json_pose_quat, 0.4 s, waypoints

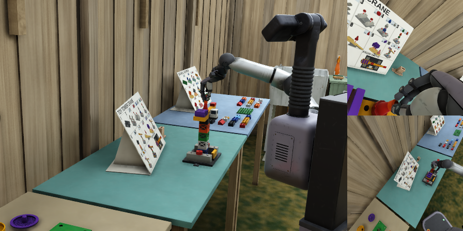R 612 -224 289, 0 0 -100, 100 -8 0, 4, tips 13 31 105, 20 48 105, 5 47 105, -8 34 56. Base. Camera -526 1132 651, 68 -69 -25, -70 -71 4
{"arm": {"position": [0.612, -0.224, 0.289], "rotation": [0.001, 0.734, 0.679, 0.002], "gripper": 0.004, "thumb": [0.013, 0.031, 0.105], "index": [0.020, 0.048, 0.105], "middle": [0.005, 0.047, 0.105], "ring": [-0.008, 0.034, 0.056]}, "base": [0.000, 0.000, 0.000]}

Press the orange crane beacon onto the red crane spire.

{"arm": {"position": [0.611, -0.224, 0.276], "rotation": [0.000, 0.734, 0.679, 0.001], "thumb": [0.013, 0.031, 0.104], "middle": [0.006, 0.047, 0.105], "ring": [-0.009, 0.034, 0.055]}}
